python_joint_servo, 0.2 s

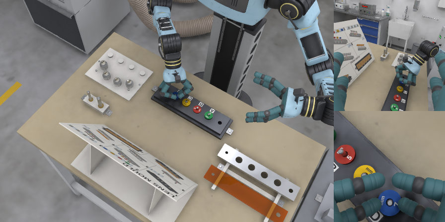R joints 6 11 -41 116 14 -78 89, 413 31 50, 39 43 -82, 74 -67 0, 6, tips 19 -12 106, 19 10 105, -19 18 110, -19 -17 110. L joints -3 36 36 111 -60 91 -137, 405 297 319, 35 -93 -13, -92 -36 14, 112, tips 19 66 131, 19 -66 131, -19 -66 131, -19 66 131. Torso joints 776. Base. Camera 992 407 1201, -39 -29 -87, -60 80 1
right.servo_j([0.112, 0.195, -0.724, 2.031, 0.252, -1.360, 1.553])
right.gripper.move(0.006)
right.move_thumb(0.019, -0.012, 0.106)
right.move_index(0.019, 0.010, 0.105)
right.move_middle(-0.019, 0.018, 0.110)
right.move_ring(-0.019, -0.017, 0.110)
left.servo_j([-0.061, 0.634, 0.628, 1.943, -1.044, 1.581, -2.390])
left.gripper.move(0.112)
left.move_thumb(0.019, 0.066, 0.131)
left.move_index(0.019, -0.066, 0.131)
left.move_middle(-0.019, -0.066, 0.131)
left.move_ring(-0.019, 0.066, 0.131)
torso.move(0.776)
base.move(0.000, 0.000, 0.000)

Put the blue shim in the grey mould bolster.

right.servo_j([0.105, 0.199, -0.725, 2.015, 0.251, -1.337, 1.547])
right.move_index(0.019, 0.011, 0.106)
right.move_middle(-0.019, 0.010, 0.105)
right.move_ring(-0.019, -0.009, 0.105)
left.servo_j([-0.060, 0.634, 0.628, 1.942, -1.044, 1.581, -2.390])
